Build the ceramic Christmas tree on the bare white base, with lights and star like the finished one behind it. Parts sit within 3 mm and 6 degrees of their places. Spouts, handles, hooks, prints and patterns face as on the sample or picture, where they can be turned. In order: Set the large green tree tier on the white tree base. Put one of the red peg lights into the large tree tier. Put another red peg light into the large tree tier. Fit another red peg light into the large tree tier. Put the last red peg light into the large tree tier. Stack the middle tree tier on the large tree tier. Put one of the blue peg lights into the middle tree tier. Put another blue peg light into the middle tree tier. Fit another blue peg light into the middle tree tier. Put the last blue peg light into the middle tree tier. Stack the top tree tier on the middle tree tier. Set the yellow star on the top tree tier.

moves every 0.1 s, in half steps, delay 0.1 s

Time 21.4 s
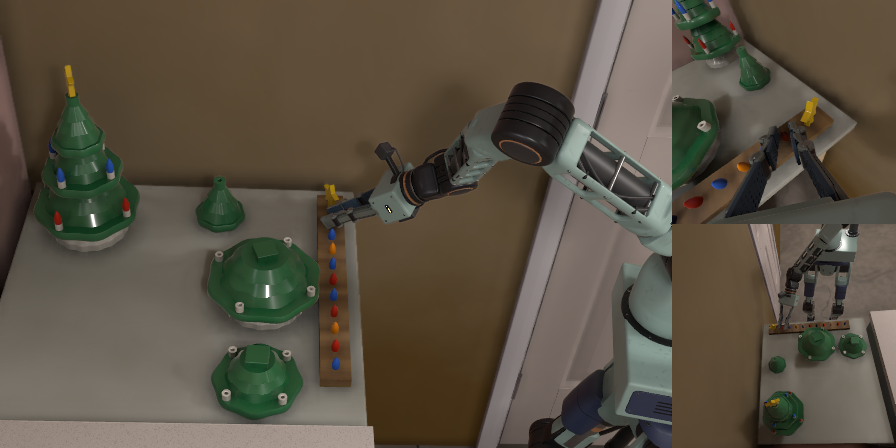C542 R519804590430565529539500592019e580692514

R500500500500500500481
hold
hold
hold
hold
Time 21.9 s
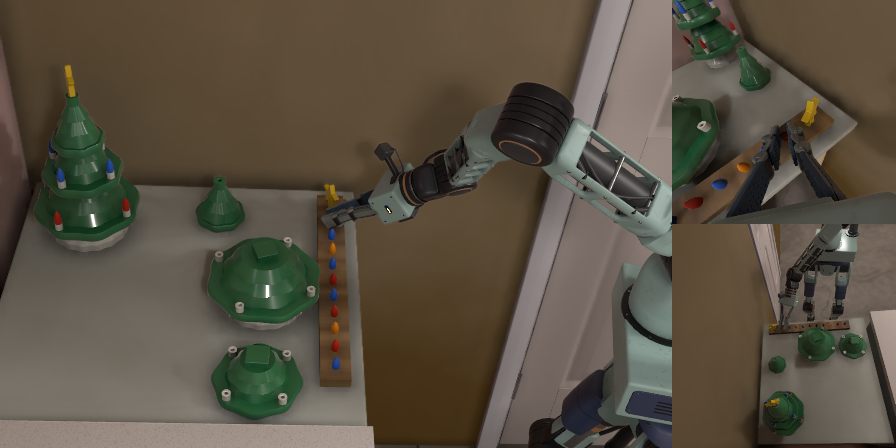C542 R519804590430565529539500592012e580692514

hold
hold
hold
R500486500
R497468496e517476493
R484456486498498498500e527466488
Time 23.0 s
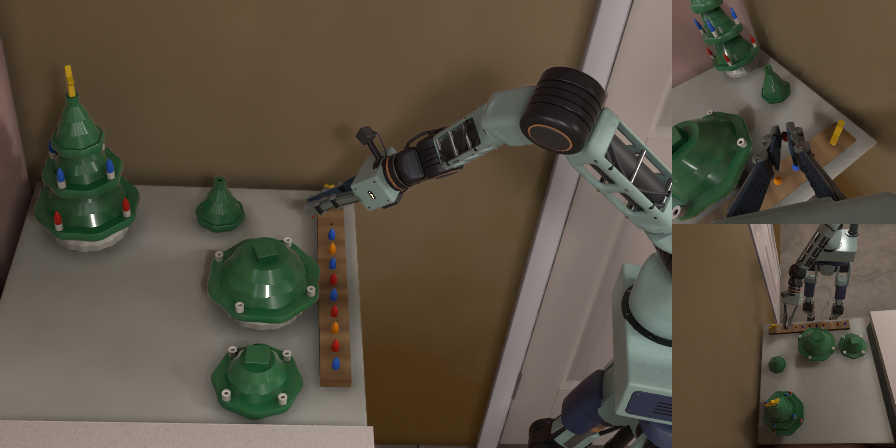C542 R506789580429565526535501594012e589681509

R416478440500494500500
R416482438
R418488437500496502500e488512490
R416492438500494502500e483518496
R425500446500492500500e481520505
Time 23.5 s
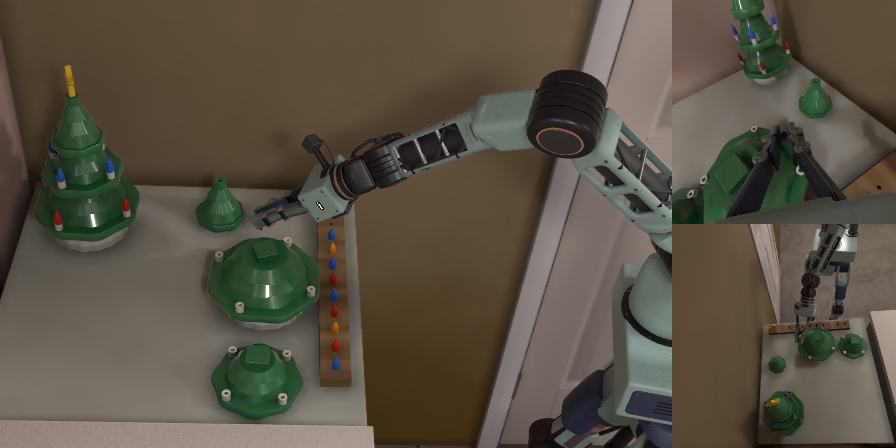C542 R482784563428565523530501595012e587683507

R437508455500492500500
R459514470
R477520483498496502500
R489514492
R496504499500498500500
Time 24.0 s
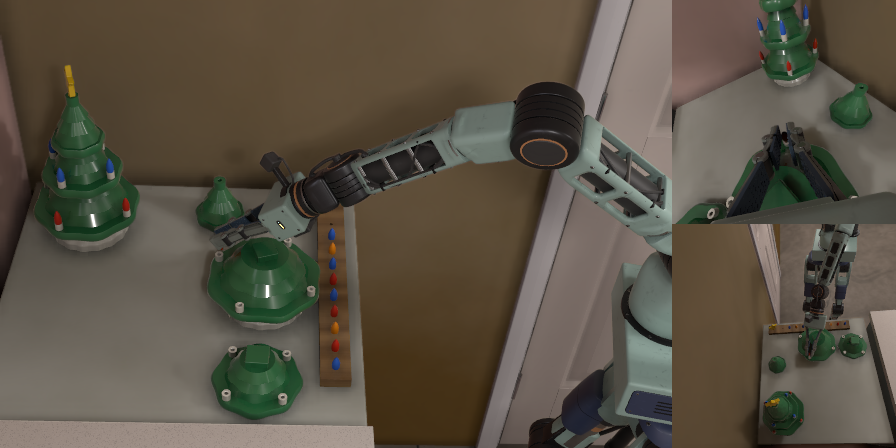C542 R470787554426565519526501597012e582689507

hold
hold
hold
R500502500
R500506500
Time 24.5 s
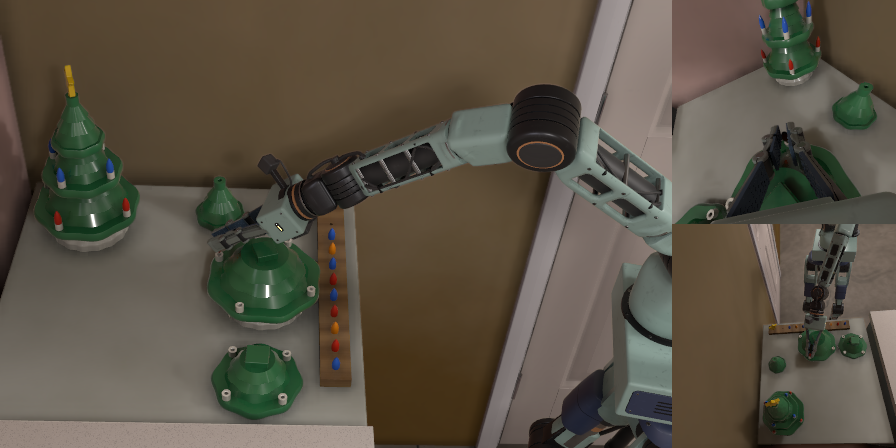C542 R469787554426565519525501597012e582688508

R500508500
R500510500
R502512502
R500512500
R500512500
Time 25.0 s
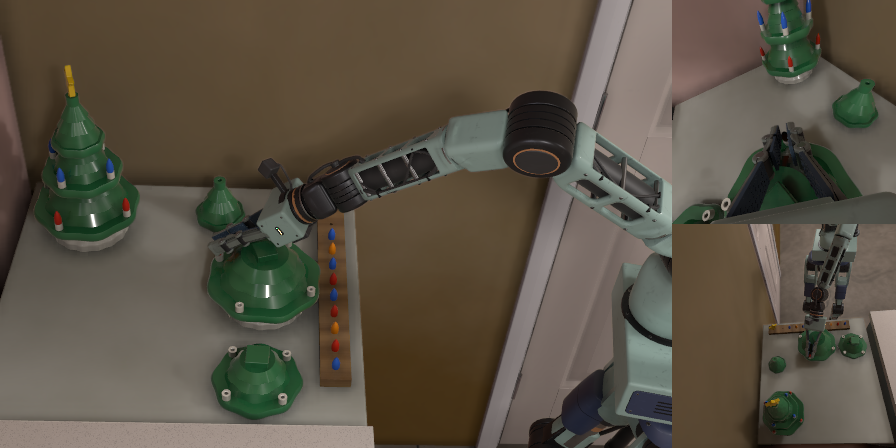C542 R470790554426565519525501597012e581690507

R500508500
hold
hold
R500500500500502500510
R500500500500502500507
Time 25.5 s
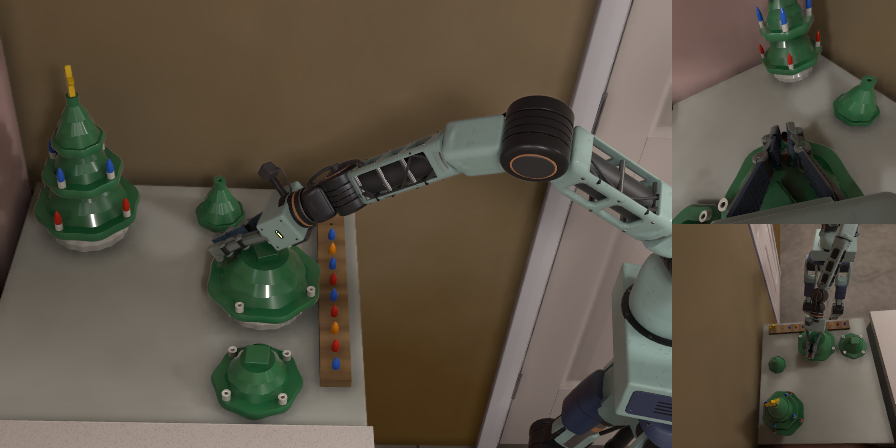C542 R469791554426565519525501597012e580691506

hold
hold
hold
R500490500
R500476500
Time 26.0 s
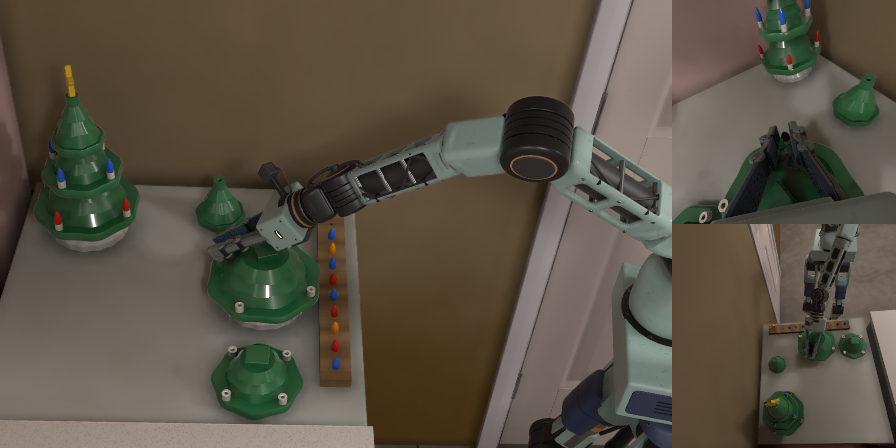C542 R469791554427565519526501597019e581691506

R512464510500498500500
R528460524500496502500
R548468537500496502500
R571482544500494502500e526472498
R587498540501492504500
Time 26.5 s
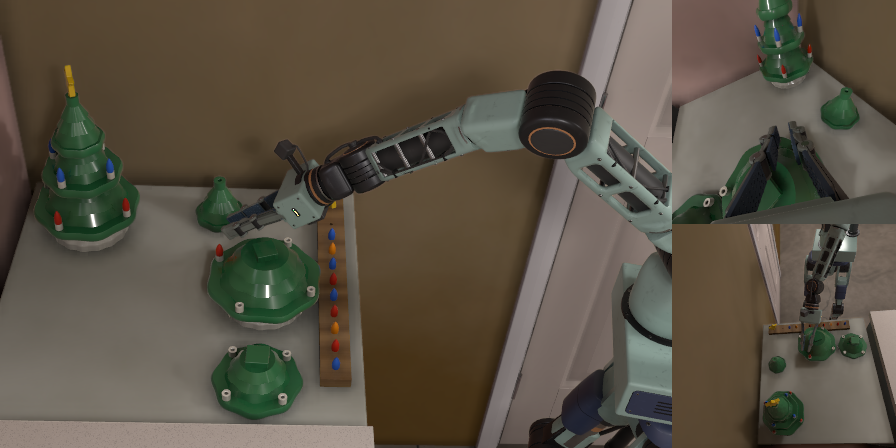C542 R480782561425564517523501597019e587682509

R593510528501494504500
R593518512500494502500
R594526494500494502500
R590532478500494502500e509492480
R585536463500494502500e504498473
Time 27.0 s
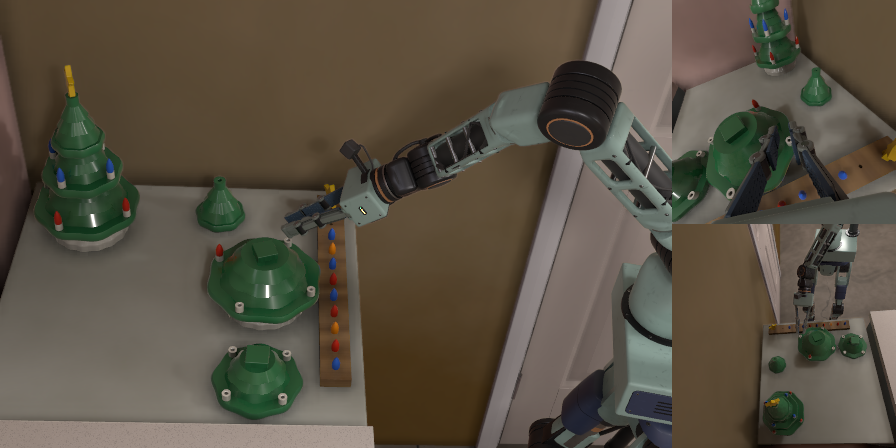C542 R506787563422561513517501599019e592678506

R574538455500494502500e498504474
R560536455e494508477
R541532464500496500500e491512481
R524526472500496500500
R512518484
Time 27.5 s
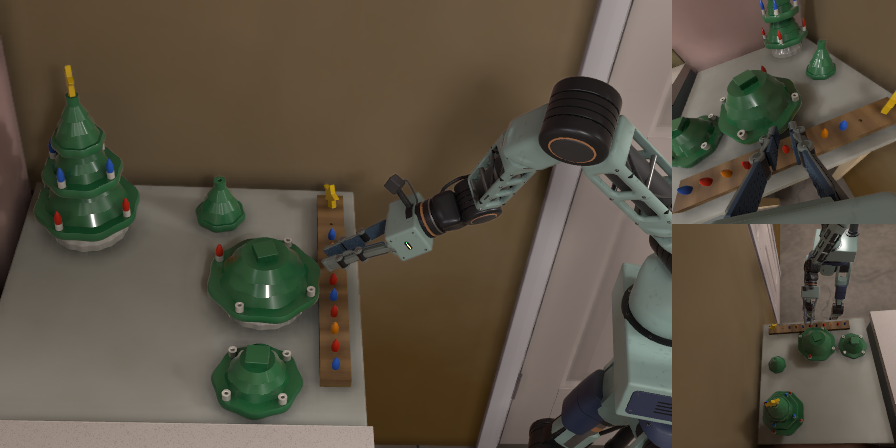C542 R520796553420560510513501599019e591680501

R503508495500498500500
hold
hold
R500502500
R500518500
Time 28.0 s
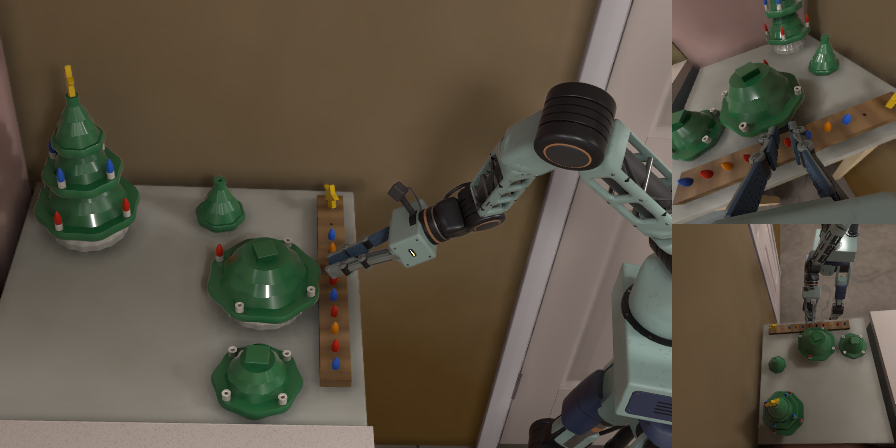C542 R521797552420560509512500599019e590681500

R500532500
R498532500
R498524500
R500512500
hold
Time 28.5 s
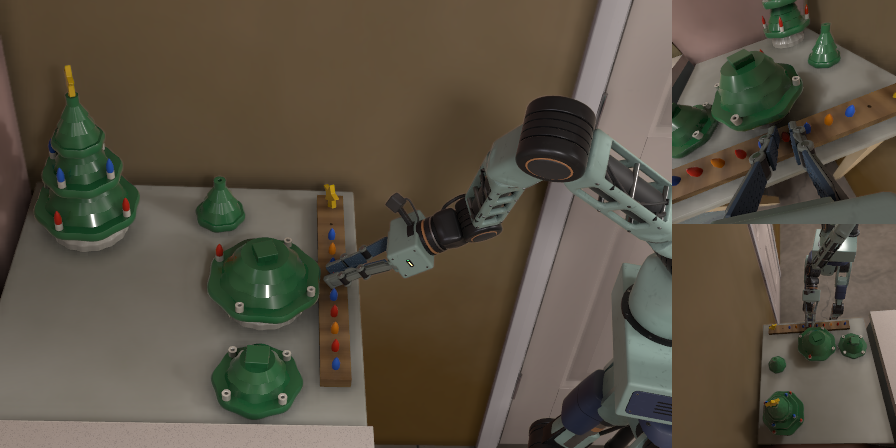C542 R521804552420560509512500599019e584687500

hold
R500500500500500500481
R500500500
hold
hold
hold
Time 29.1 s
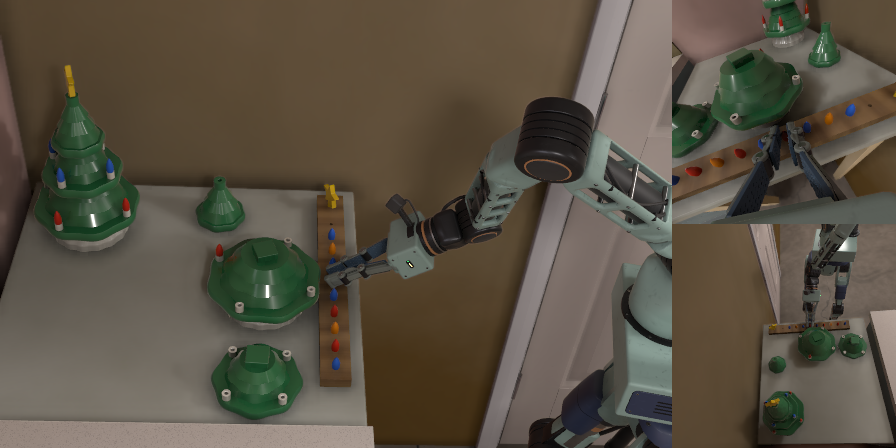C542 R521804552420560509512500599012e584687500

hold
hold
hold
R500488500
R500474500
R496460503500496500500
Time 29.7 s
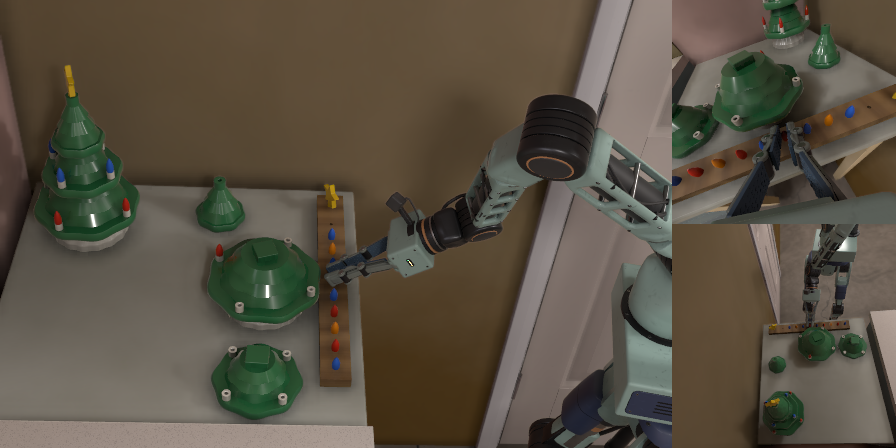C542 R520802552420560509512500599012e585687500

R487452510500492500500e530464514
R469450521500488500500
R452454531500484500500
R441464539500480500500
R437474542500480500500
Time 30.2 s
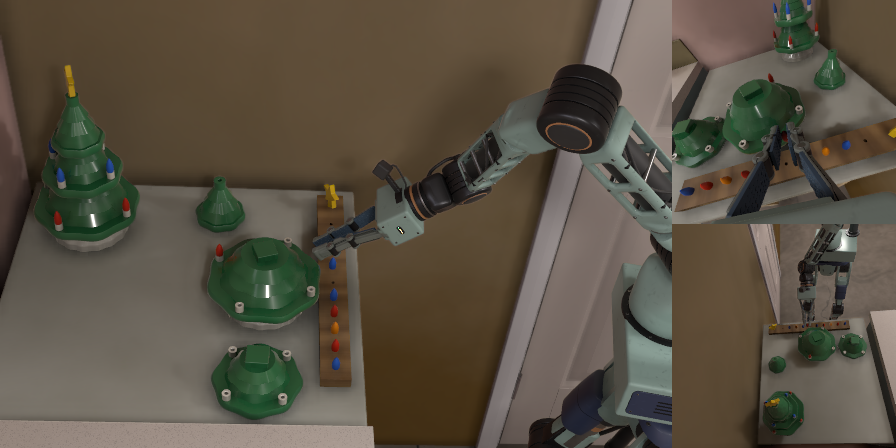C542 R511789558420560499499500600012e591679509

R443486539500482500500e471526539
R454496531500484500500e470532531
R469500521500486502500
R483502511500490502500
hold
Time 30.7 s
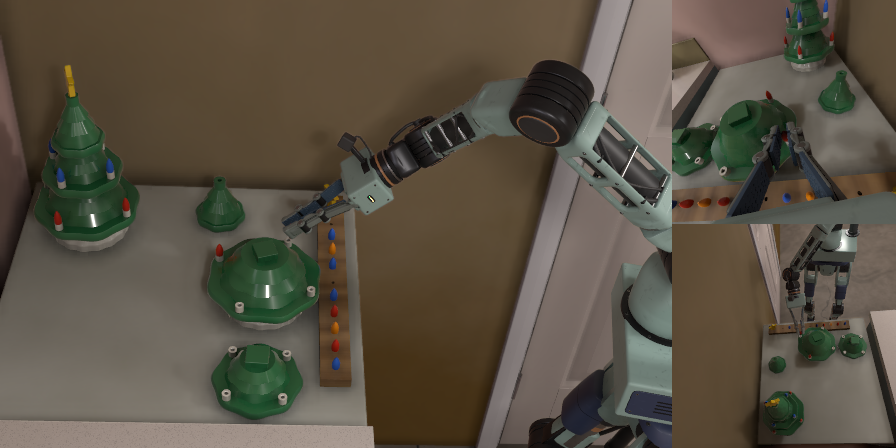C542 R500788566421560488485500599012e585685518

R498500500
hold
hold
R500502500
R500504500
R500508500
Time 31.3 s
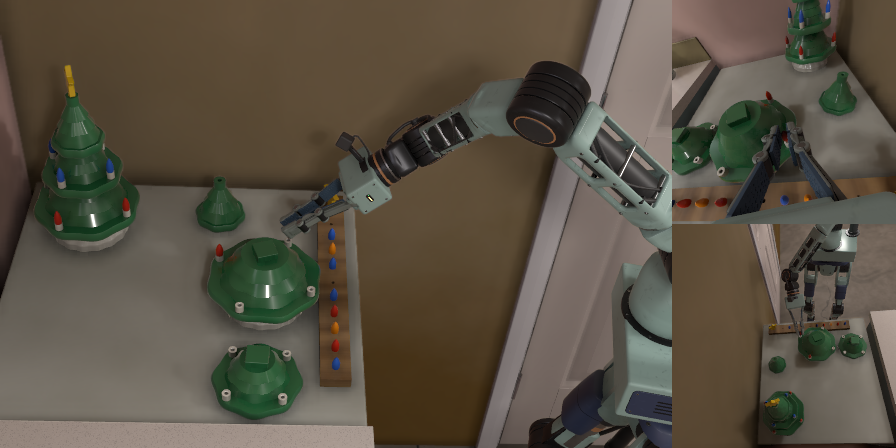C542 R500788566421560487484500599012e585686518

R500510500
R500512500
R500512500
R500512500
R500510500
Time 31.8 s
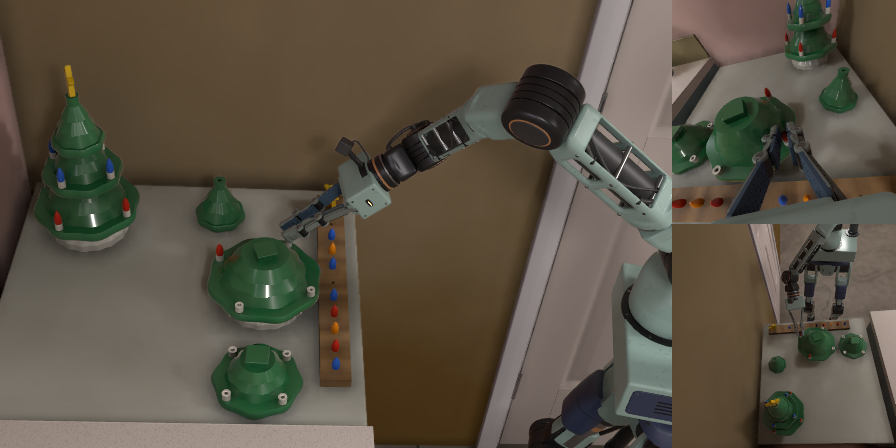C542 R500791566421560487484500599012e583688519

hold
hold
R500500500500500500510
R500500500500500500507
hold
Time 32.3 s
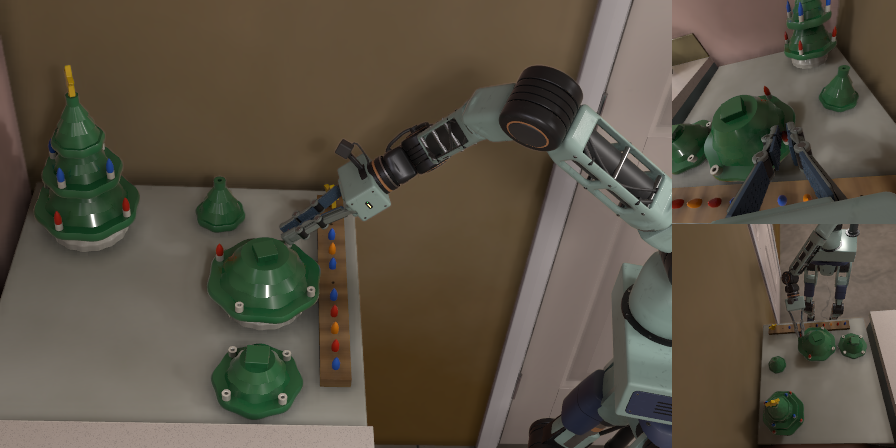C542 R500792566421559488484500599015e583688519

hold
hold
R500492500
R500480500
R505466491
R513456480
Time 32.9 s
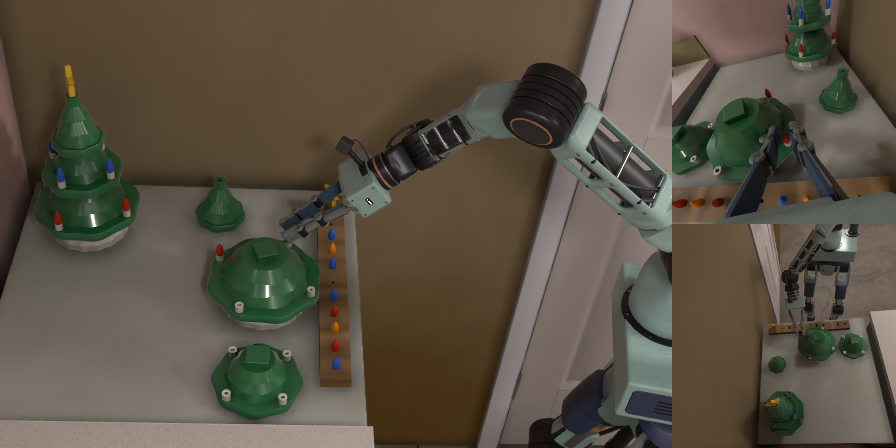C542 R500788565421560488484500599019e585685518

R524466460
R538488442e531466465
R546506428e527474462
R546518428e521482466
R546528430e516490469
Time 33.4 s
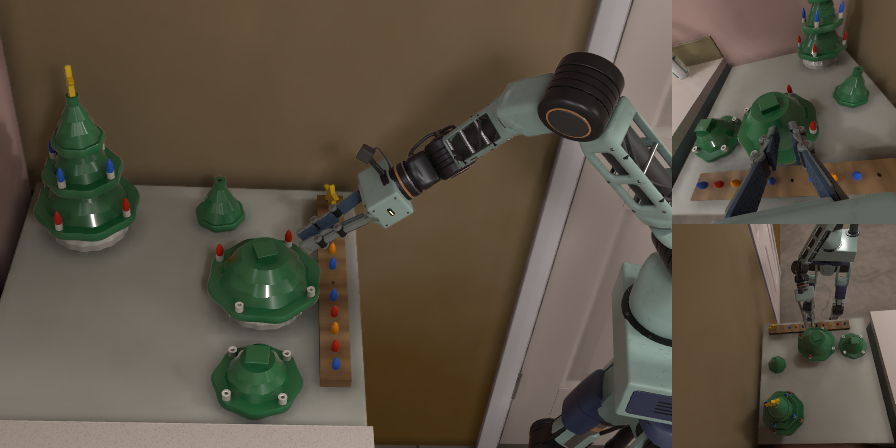C542 R509785551420559488485500599019e592677511

R544534431e508498471
R539538439e498506474
R533538449e490512475
R523534464e485516482
R515528478e484518488
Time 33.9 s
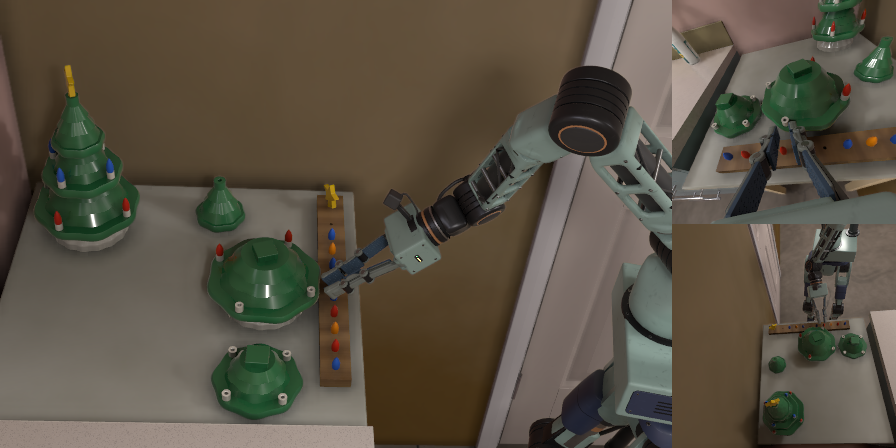C542 R520795534420559488485500599019e593678502

R506520489
R501508496
hold
hold
R500502500
R500518500
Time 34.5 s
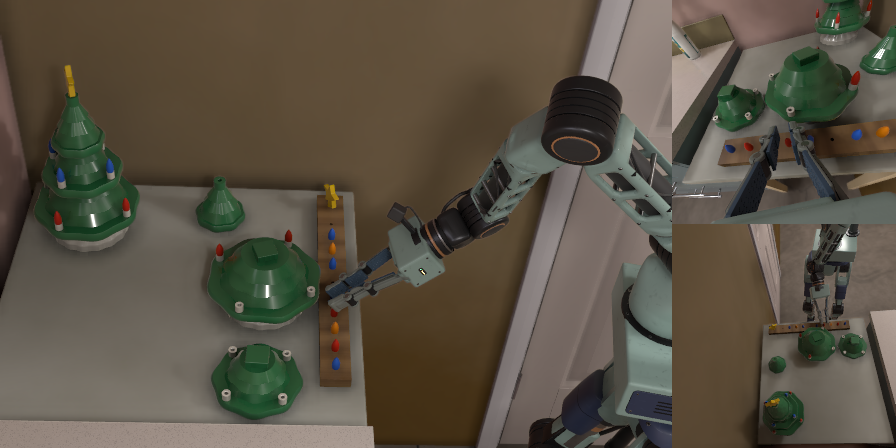C542 R521797533421560488485500599019e591680501

R500532500498498500500
R500532500
R500522502500500500500
R500512500
hold
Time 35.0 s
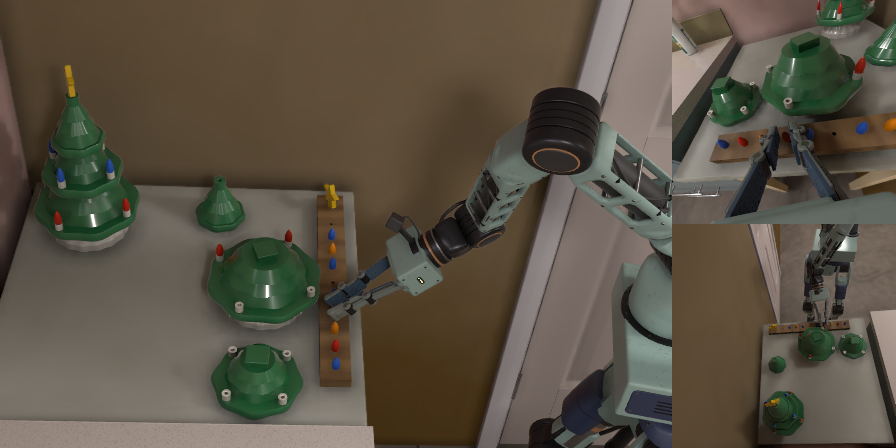C542 R521804533421559487484501599019e585685501

hold
R500498500500500500481
hold
hold
hold
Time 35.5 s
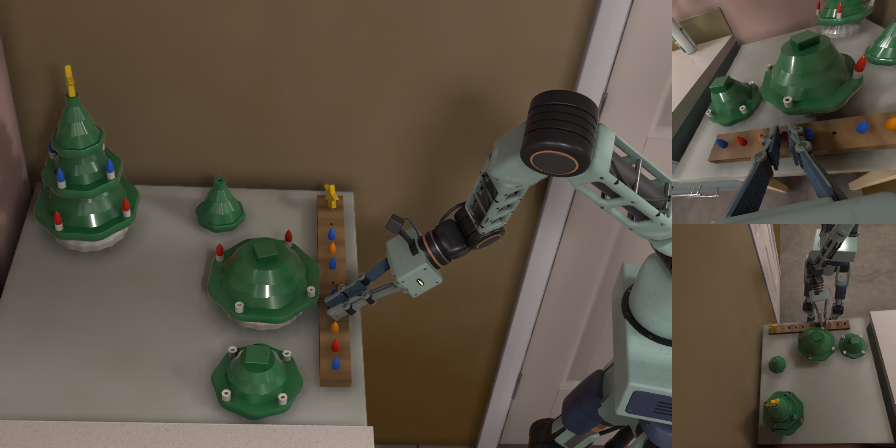C542 R521804533421559487484501599013e586685501

hold
hold
hold
hold
R500486500
R500468500
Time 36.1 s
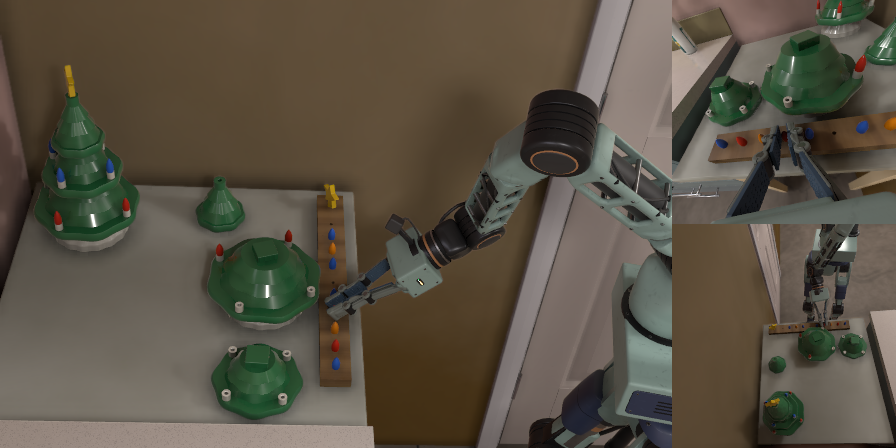C542 R521804533421559487484501599012e586685501

R494448501500504500500e545456493
R482434505500508500500e557448491
R467438509500512500500
R454452515500516500500
R457476510500514500500
